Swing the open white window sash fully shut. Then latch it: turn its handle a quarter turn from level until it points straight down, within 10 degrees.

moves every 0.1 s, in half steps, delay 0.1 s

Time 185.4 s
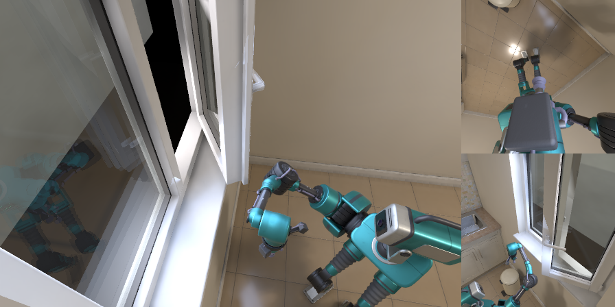C550 R526714327500600500441500581040e539701388

hold
R500496500
R501484501e503486500
R501470501e506470502
R501460501499500501500e507460501
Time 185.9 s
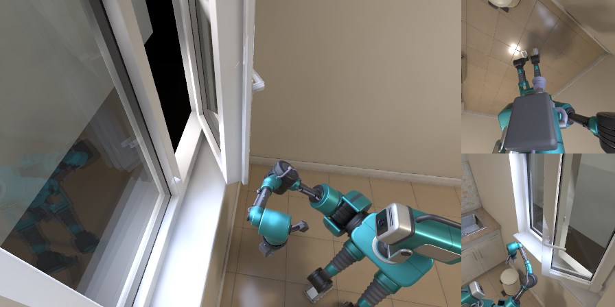C550 R526710328500600500441500581040e539698388

R500450500e508458497
R500454500e507460495
R501460499e504462498
R501458501e506458500
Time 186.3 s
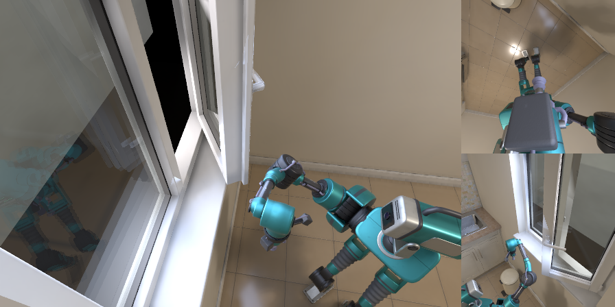C550 R527700328499600499441500581040e541688388

R501458501e506458500
R500460500e506460500
R500460500e506460500
R500458500e506458500
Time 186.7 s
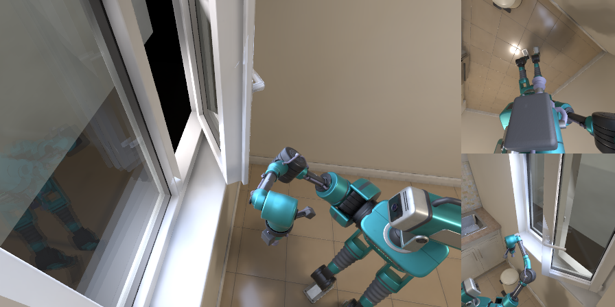C550 R527690328499600499441500581040e542679388

R500456500499500501500e506456500
R500458500e507458501
R500464500500500500500e507462498
R499472499501500499500e503468497
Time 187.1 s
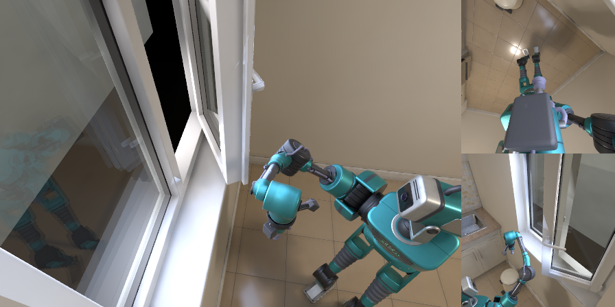C550 R527681328499600499441500581040e544670387

R497484497e503470500
R496498496501500499500e501484501
R496506499
hold
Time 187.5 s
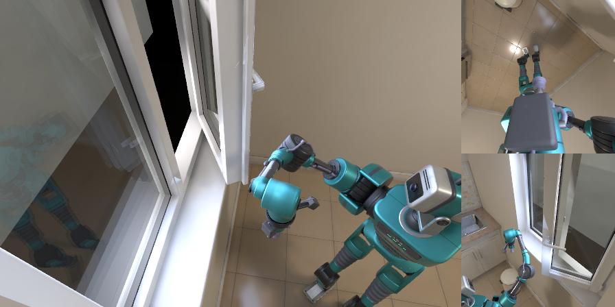C550 R526680327500600500441500581040e544666387

hold
hold
R520488507496500502500
R539478516490498505500
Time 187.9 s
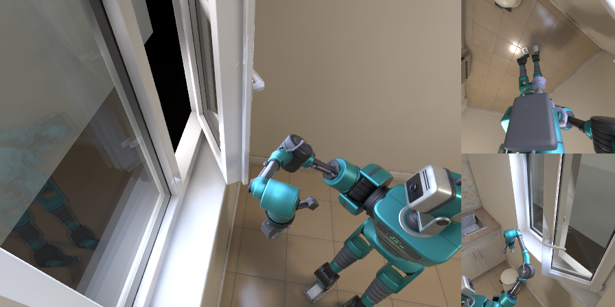C550 R528679328500600499441501581040e544666388

R560468526486498509500
R571460534482498511500
R572456543477498514500
R567454551474498517500e523496571
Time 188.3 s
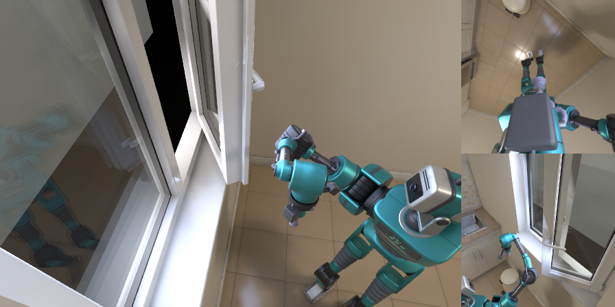C550 R542671335490598485439506579040e547665400

R551458557473500519500e524500569
R534462555474502520500e515514561
R519464551474502523500e506524548
R507466552474504523500e501530541
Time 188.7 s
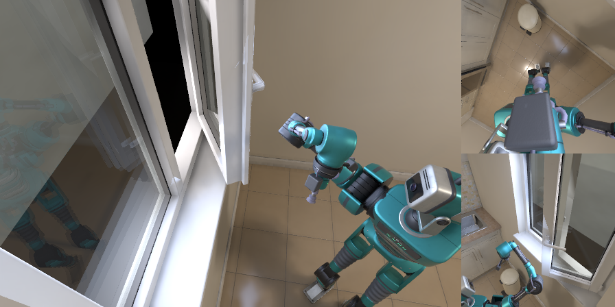C550 R551662347474590465438512578040e550667414

R497468554474506523500e504530541
R490468556477508523500e506528538
R483466558479510524500e506528535
R476466557479510527500e506528532
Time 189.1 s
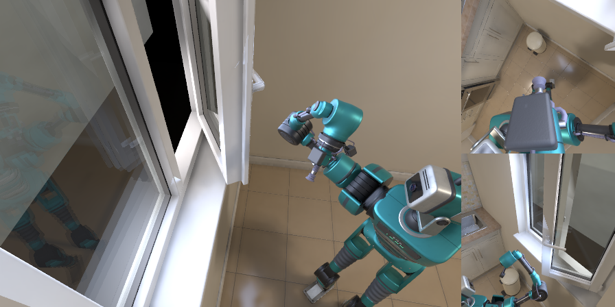C550 R549655360457576452440516579040e551674423

R474466560479512527500
R471468563480514525500
R467466567483516525500e507530528
R464464570483518525500e505528521
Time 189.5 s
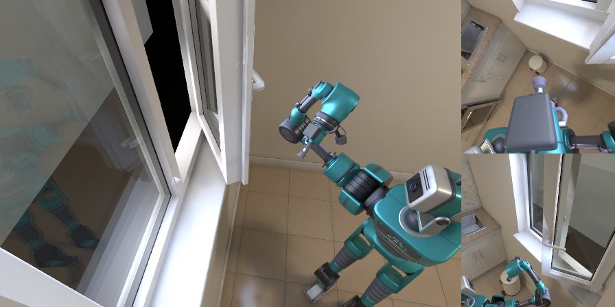C550 R542647374438557447445516582040e554681430

R462466570486520525500e508526524
R462464573486522525500e508524521
R460464575487524523500e508522518
R456468573490524523500
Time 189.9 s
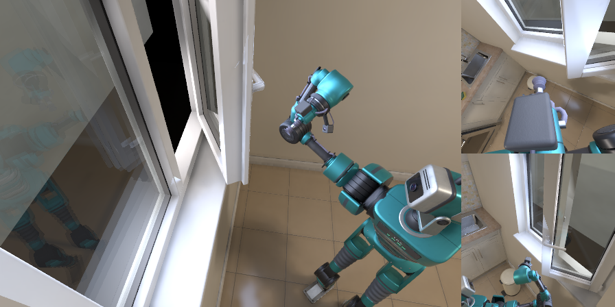C550 R534640390420539454456516588040e556686435

R451468564491524522500
R446472551494524519500
R454480534496518513500
R467488519498512509500
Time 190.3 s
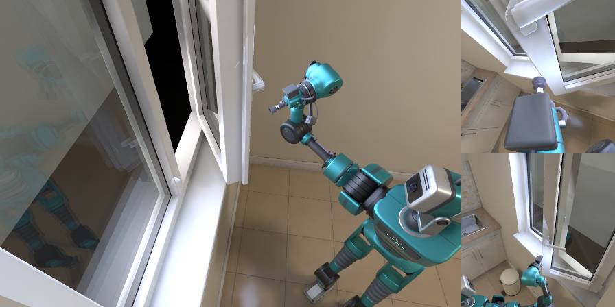C550 R523634402409525466469516594040e557689437

R485494508499508504500
R496498502
hold
hold
R481500491500502500500
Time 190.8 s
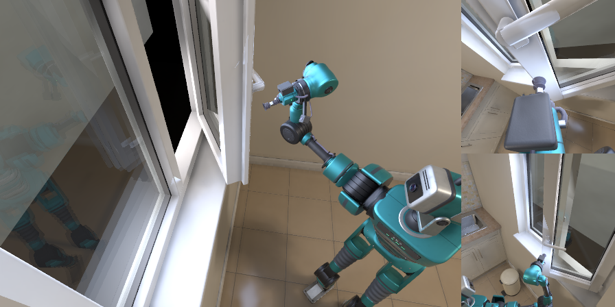C550 R521633403408523469472515595040e557689437

R461500481501504501500
R451500477501506501500
R449500479500508503500
R449500482500508503500
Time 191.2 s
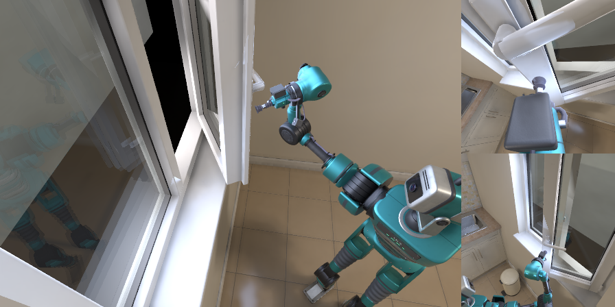C550 R512633399407523473476515596040e555689435

R448500480500508503500
R439500478500508506500
R425500476500510506500
R419502479500514506500
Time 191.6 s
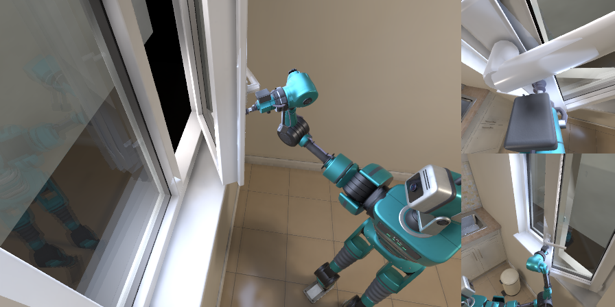C550 R499633395404520479481514597040e552688431

R420500485502514507500
R419500489500514508500
R419500492499516510500
R420502496500516508500
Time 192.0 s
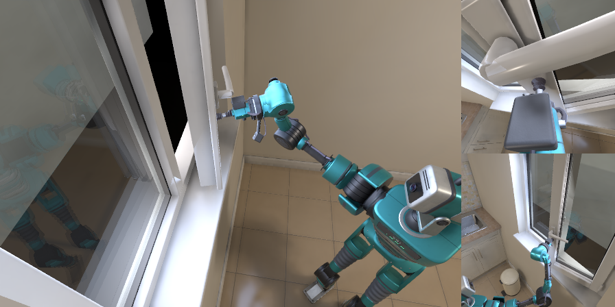C550 R481633392402514490491513599040e548686425

R423500499500514508500
R436500502500512508500
R449500503500510508500
R459500504499508507500
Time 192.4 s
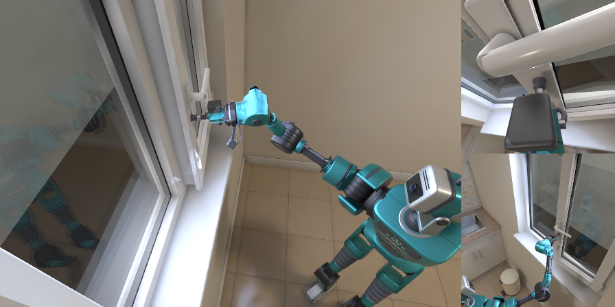C550 R466633392400508500501512599040e545684419

R465500503499508507500
R469500505500506506500
R471502506500504506500
R473502506499504504500
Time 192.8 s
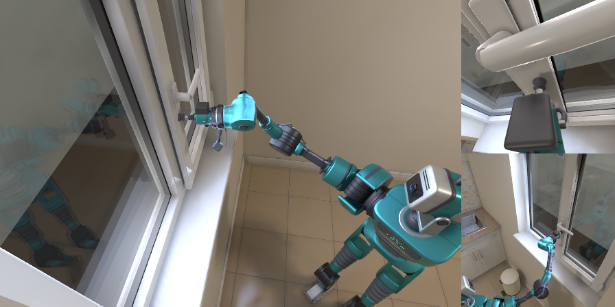C550 R458633393400504505505512599040e543683416

R478502504500504503500
R483502504
R483502504500502500500
hold
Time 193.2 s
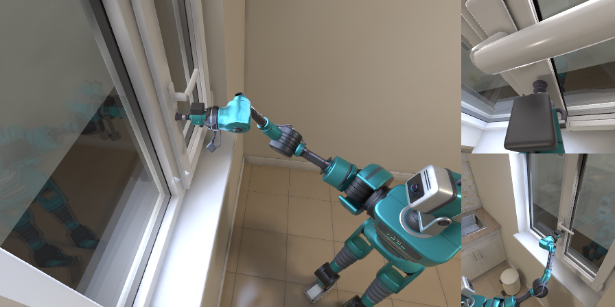C550 R456633393400501507507512599040e543683415

hold
R509500502498500496500
R534494504498500493500
R560484511497498495500
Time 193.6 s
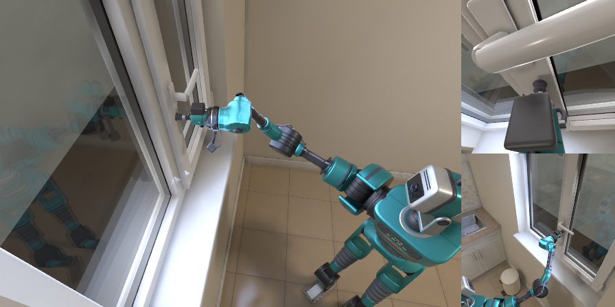C550 R458633393400502508508512599040e544683417

R576472520497498497500
R573458535497500500500
R561448549496502504500
R547436555495504512500
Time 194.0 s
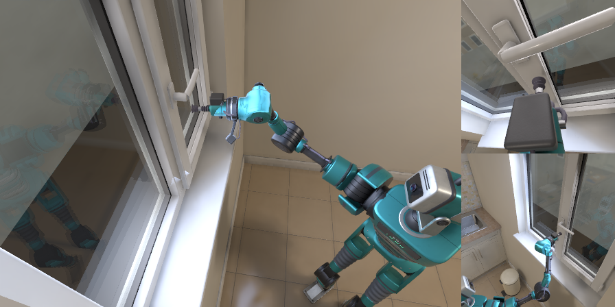C550 R473625399400503507508515599040e547683423

R534426555495506517500
R509422541497506521500
R483426528498508523500
R460448526497510521500
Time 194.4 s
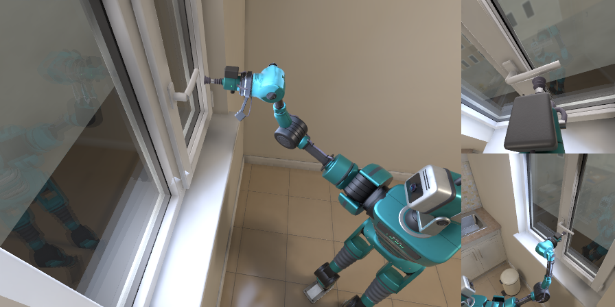C550 R478609410401490511509519598040e549676420

R448476529495510517500
R446502524496508507500
R451520518499508501500
R457526512501506499500
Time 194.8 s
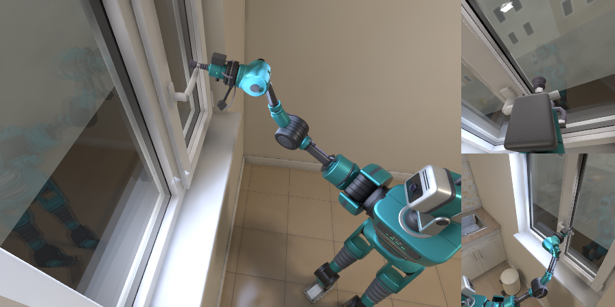C550 R467605415403482518514522596040e548674416

R462526512500504497500
R474532509500504494500
R476552506501502487500
R470570503502502483500
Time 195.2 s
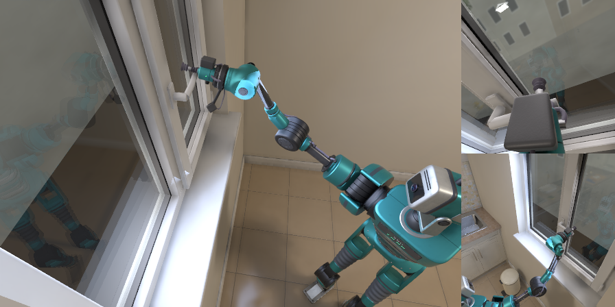C550 R463608417403484521517522596040e547674415

R473574497503500484500
R480570490504500487500
R481568486505502488500
R483568480504502490500
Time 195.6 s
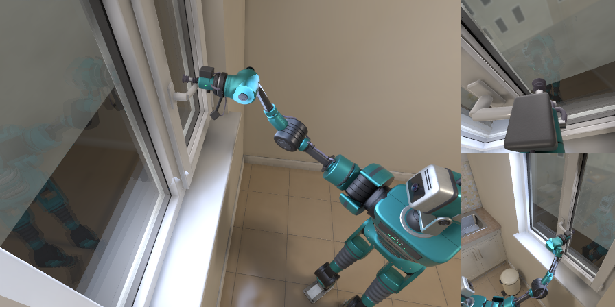C550 R462619415402496520519518597040e546679418

R490564475504500490500
R494560471505500491500
R495558466505502494500
R495552458505502494500
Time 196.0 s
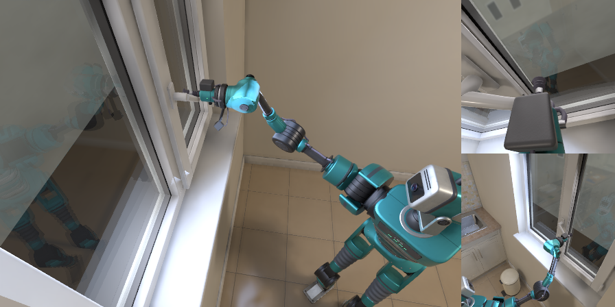C550 R463628411402504518519515597040e546683421

R496546448505502497500
R494540441507502498500
R491534435
R490526433507504501500
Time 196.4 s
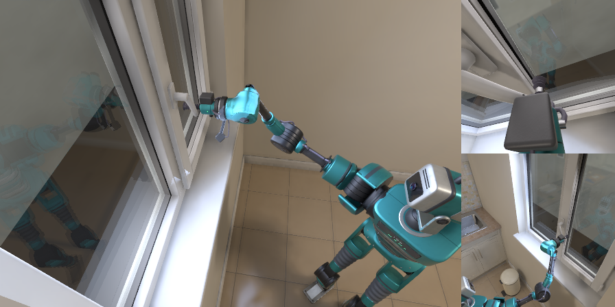C550 R462635404402508519520513597040e545685420

R492520431507504504500
R492516434507504504500
R492512437
R494510447
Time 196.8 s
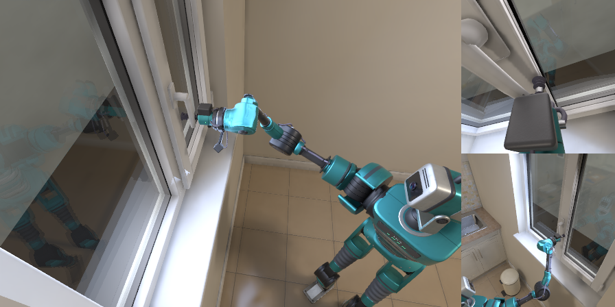C550 R461637397402507520521511597040e543685417

hold
hold
R500506482506506500500
R508506500506510500500
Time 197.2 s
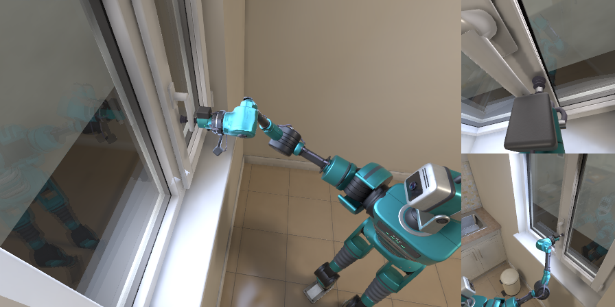C550 R461638396402506520521511597040e543685417

R529502510501512499500
R549500517501510496500
R565500518500508494500
R574502507498504490500
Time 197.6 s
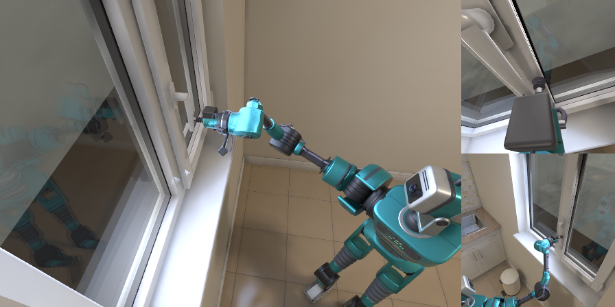C550 R469638399404509526527509596040e546687422

R579506511497504489500
R581510521497504489500
R575514530498502490500
R564516533498502490500
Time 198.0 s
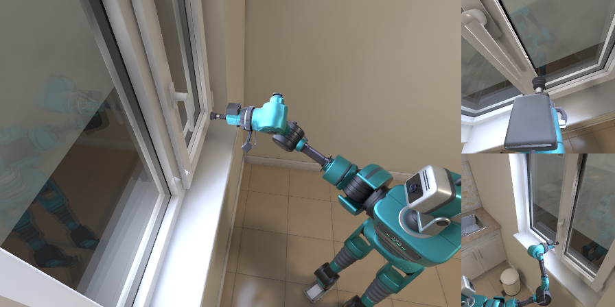C550 R487639402405516529530509595040e549688429

R547512528497502492500
R531510519
R516506509500500497500
hold
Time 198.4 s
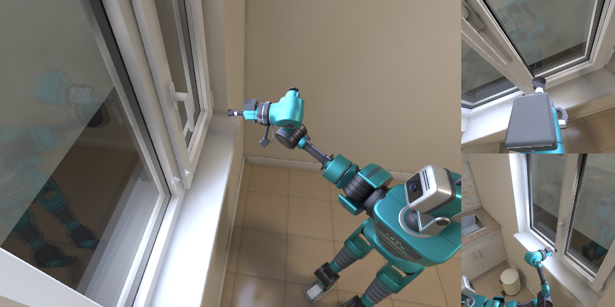C550 R496642407406520529531509595040e552690432

R500500500
hold
hold
hold
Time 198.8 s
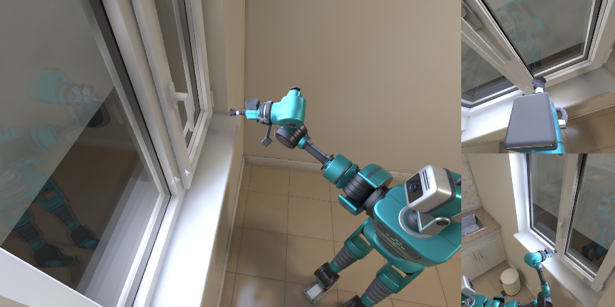C550 R497641408407521529531509595040e552690432

hold
hold
hold
hold
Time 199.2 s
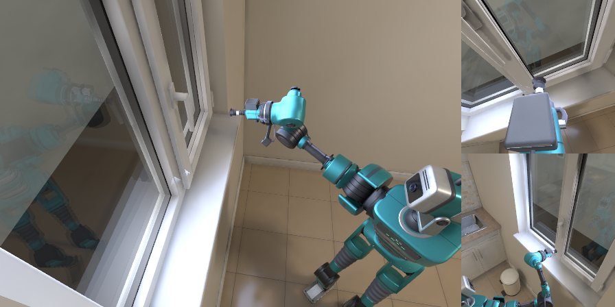C550 R497641407407521529531509595040e552690432

done
